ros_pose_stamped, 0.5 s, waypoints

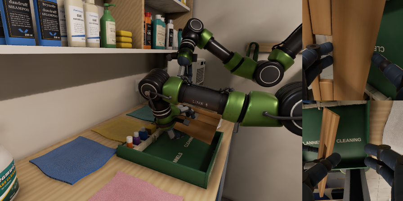R 581 -26 243, 0 -1 -100, -1 -100 1, 35, tips 0 -27 145, 12 25 146, -12 25 146. L 528 89 123, -32 -82 -47, 19 43 -88, 57, tips 0 37 145, 12 -37 146, -12 -37 146. Base. Camera 371 696 386, 43 -86 -27, -89 -45 2
right_pose: {position: {x: 0.5812, y: -0.0260, z: 0.2426}, orientation: {x: 1.000, y: -0.003, z: -0.001, w: 0.003}}
right_gripper: {position: 0.0351}
right_thumb: {thumb_x: 0.0000, thumb_y: -0.0268, thumb_z: 0.1453}
right_index: {index_x: 0.0115, index_y: 0.0254, index_z: 0.1464}
right_middle: {middle_x: -0.0115, middle_y: 0.0254, middle_z: 0.1464}
left_pose: {position: {x: 0.5275, y: 0.0893, z: 0.1226}, orientation: {x: -0.166, y: -0.842, z: 0.505, w: 0.092}}
left_gripper: {position: 0.0567}
left_thumb: {thumb_x: 0.0000, thumb_y: 0.0372, thumb_z: 0.1452}
left_index: {index_x: 0.0115, index_y: -0.0366, index_z: 0.1465}
left_middle: {middle_x: -0.0115, middle_y: -0.0366, middle_z: 0.1464}
base: {forward: 0.0000, left: 0.0000, turn_left: 0.000}

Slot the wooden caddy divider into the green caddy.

right_pose: {position: {x: 0.5687, y: 0.0670, z: 0.2439}, orientation: {x: 1.000, y: -0.012, z: 0.001, w: -0.001}}
right_gripper: {position: 0.0357}
right_thumb: {thumb_x: 0.0000, thumb_y: -0.0271, thumb_z: 0.1453}
right_index: {index_x: 0.0115, index_y: 0.0258, index_z: 0.1465}
right_middle: {middle_x: -0.0115, middle_y: 0.0258, middle_z: 0.1465}
left_pose: {position: {x: 0.5273, y: 0.0880, z: 0.1228}, orientation: {x: -0.019, y: -0.719, z: 0.694, w: 0.015}}
left_gripper: {position: 0.0418}
left_thumb: {thumb_x: 0.0000, thumb_y: 0.0210, thumb_z: 0.1423}
left_index: {index_x: 0.0115, index_y: -0.0239, index_z: 0.1445}
left_middle: {middle_x: -0.0115, middle_y: -0.0239, middle_z: 0.1445}
